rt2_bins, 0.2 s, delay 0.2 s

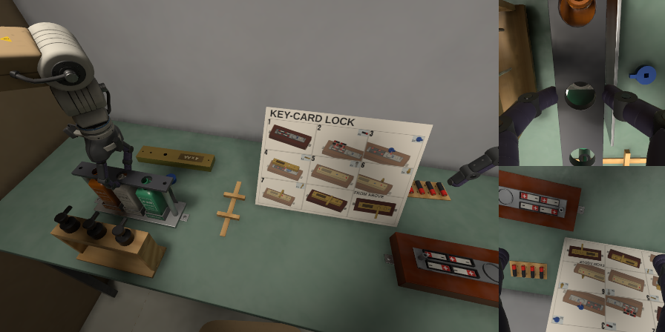R 310 -357 374, 0 0 -100, 0 100 0, 126, tips 0 -74 146, 0 74 147. L 446 346 174, 1 10 -100, 99 -15 0, 34, tips 0 24 145, 0 -26 146. Base. Head 3 49. Camera 95 4 632, 66 3 -75, 5 -100 0

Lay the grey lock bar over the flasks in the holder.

0 128 128 128 128 128 128 0 128 128 128 128 128 128 129 134 130 126 126 130 216 128 128 128 128 128 128 128 128 128 128 128
